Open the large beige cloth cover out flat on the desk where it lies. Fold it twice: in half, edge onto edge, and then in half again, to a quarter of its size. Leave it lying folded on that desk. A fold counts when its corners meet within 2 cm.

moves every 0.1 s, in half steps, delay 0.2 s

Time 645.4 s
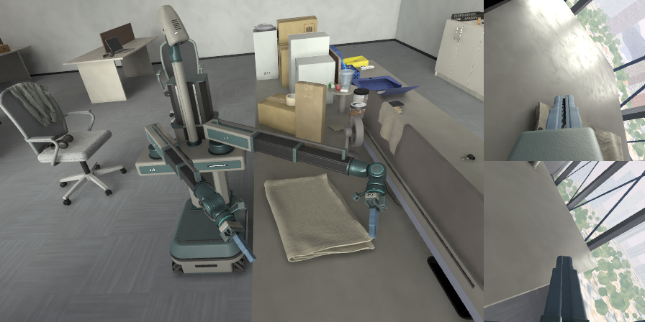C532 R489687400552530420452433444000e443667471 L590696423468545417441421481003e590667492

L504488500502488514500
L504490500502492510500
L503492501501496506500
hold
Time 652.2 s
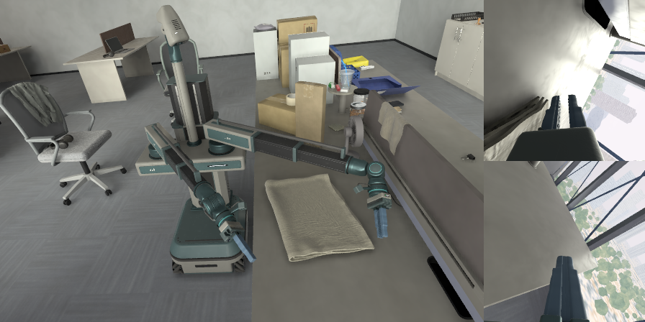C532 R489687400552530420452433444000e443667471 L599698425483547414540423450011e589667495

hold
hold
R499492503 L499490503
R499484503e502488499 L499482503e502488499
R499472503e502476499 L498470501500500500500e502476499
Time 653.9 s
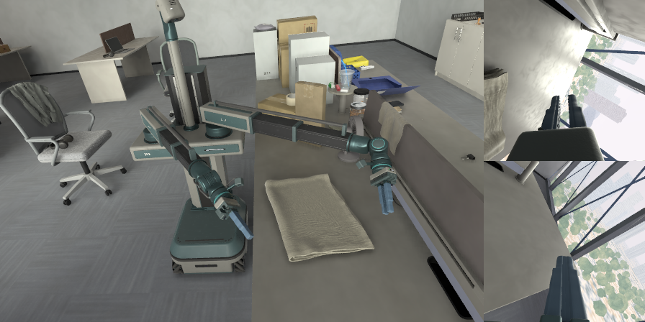C532 R489660400552529420452432444000e443642472 L599669425484544412543422454011e589642496

R498446501e502456499 L498444501e502456499
R498446501e502456499 L498444501e502456499
R499450503e502456499 L499448503e502456499
R497460503e504456498 L499458503e501456497
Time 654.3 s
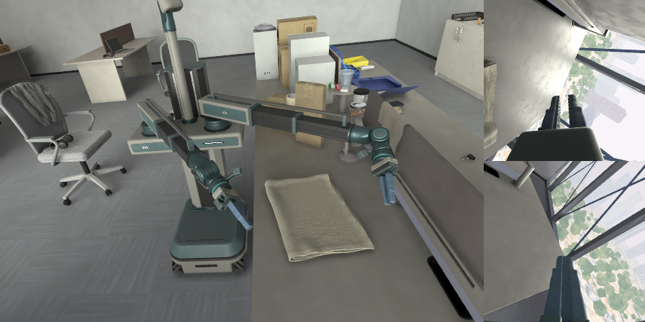C532 R489651400552529420452432444000e443632472 L599661425484544412543422454011e589632496

R497472503e504470498 L499470503e501470497
R498486501
hold
hold
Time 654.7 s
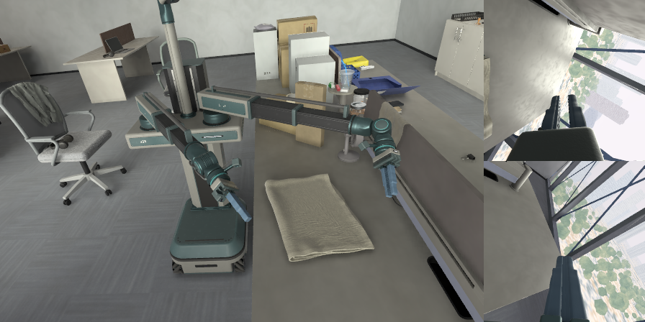C532 R489643400552530420452433443000e443623472 L599653425484546412542423452011e589623496

hold
L495502513503504492503
L492514526506508484506
L488522538510510478500
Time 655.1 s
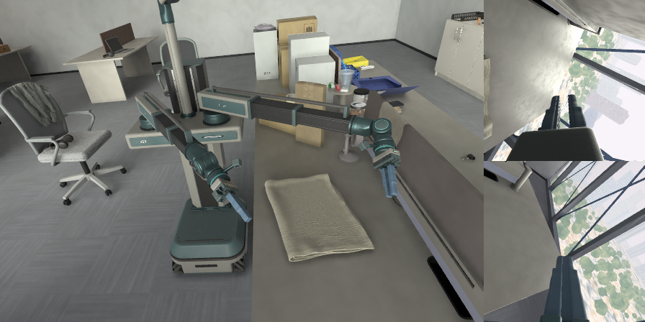C532 R489643400552530420452433443000e443624471 L599653425484546413542423452011e589624496

L487528545513514475506
L488530547514516472500
L488530547516516471503
L486530548517516473500
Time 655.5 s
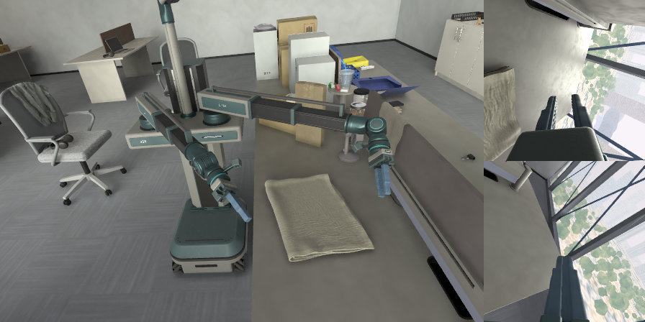C532 R489643400552530420452433443000e443624471 L597659433485556418524422442020e586624500

L488528547515518474504
L488526547516520476500
L488526547516520476503
L488526547516520476500
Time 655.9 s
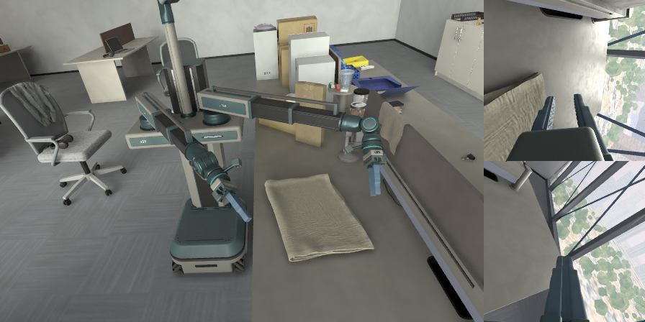C532 R489643400552530420452433443000e443624471 L594666443488567427500426432027e582624504

L488524547516520478504
L488522547516520478500
L488522547516522478503
L488520547517524479500
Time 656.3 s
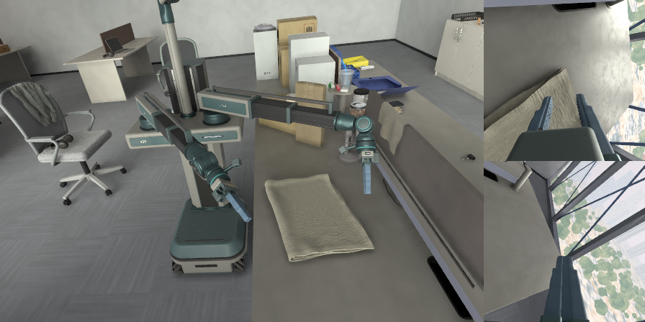C532 R489643400552530420452433443000e443624471 L592673453490577437477437426034e578624507

L488518547515524480504
L489516549516524482500
L488514551516526482503
L488512553514526483500
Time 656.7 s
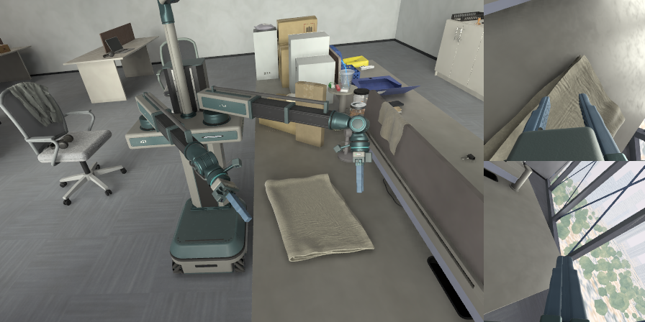C532 R489643400552530420452433443000e443624471 L590677461493585447457450425041e574624510

L490508557512528484503
L491506559511530484500
L492506560511530484503
L491506559511530486500
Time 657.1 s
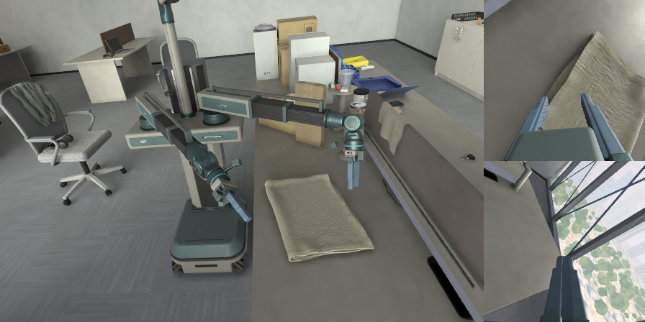C532 R489643400552530420452433443000e443624471 L588681474495591459434466433047e571624514

L491504559511530486503
L491504559510530489500
L492504560510530489503
L493504560510530489500
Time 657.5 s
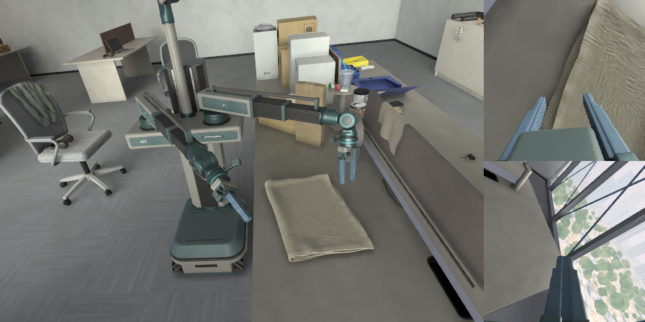C532 R489643400552530420452433443000e443624471 L586683487496594467418478448053e568624521

L491502559510532489503
L491502559511532491500
L492502560513532490503
L491502559512532493500
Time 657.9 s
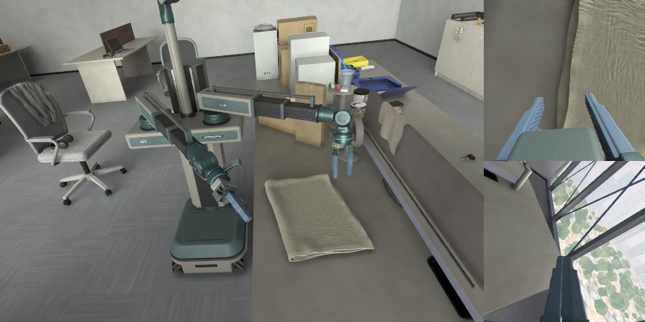C532 R489643400552530420452433443000e443624471 L584685499497597476406489467059e565624528

L491500559512532493503
L491500559512532493500
L491500559513532494503
L492498560511532495500
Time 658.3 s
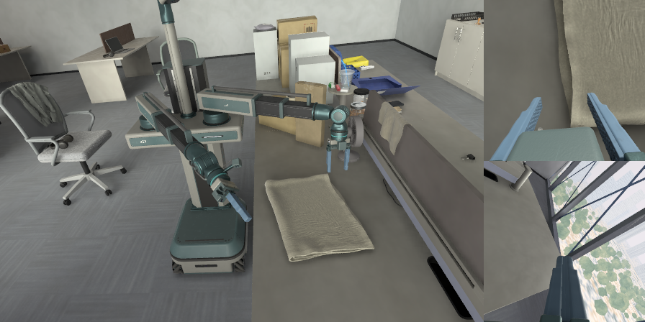C532 R489643400552530420452433443000e443624471 L582686512498599485401497491065e562624534

L492498560511532495503
L492498556512530497500
L493496549510526498500
L494496540508522499500
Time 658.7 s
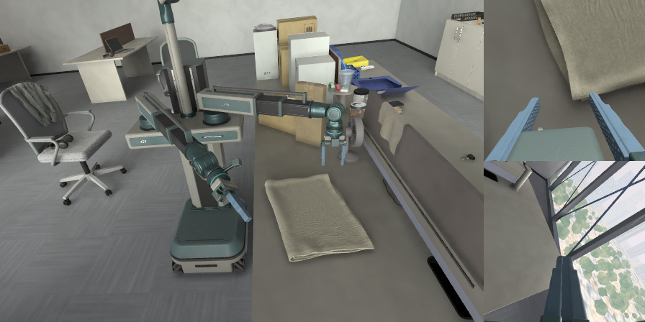C532 R489643400552530420452433443000e443624471 L581686523499600493401500512071e559624540

L493496529505516498500
L496496517504508498500
hold
hold
